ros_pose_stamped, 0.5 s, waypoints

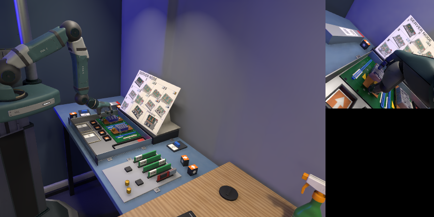R 167 487 901, 8 29 -95, 23 93 30, 39, tips 13 5 124, 15 74 125, 6 43 74. Base. Camera 1091 -450 1548, -45 80 -40, 85 52 9
pose: {position: {x: 0.1671, y: 0.4869, z: 0.9011}, orientation: {x: 0.120, y: 0.981, z: 0.151, w: 0.021}}
gripper: {position: 0.0388}
thumb: {thumb_x: 0.0135, thumb_y: 0.0050, thumb_z: 0.1242}
index: {index_x: 0.0149, index_y: 0.0745, index_z: 0.1253}
middle: {middle_x: 0.0063, middle_y: 0.0430, middle_z: 0.0737}
base: {forward: 0.0000, left: 0.0000, turn_left: 0.000}

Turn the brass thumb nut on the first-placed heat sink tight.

pose: {position: {x: 0.2019, y: 0.4897, z: 0.9181}, orientation: {x: 0.155, y: 0.975, z: 0.156, w: 0.025}}
gripper: {position: 0.0196}
thumb: {thumb_x: 0.0156, thumb_y: 0.0220, thumb_z: 0.1243}
index: {index_x: 0.0148, index_y: 0.0739, index_z: 0.1253}
middle: {middle_x: 0.0062, middle_y: 0.0430, middle_z: 0.0738}
base: {forward: -0.0001, left: 0.0000, turn_left: 0.001}
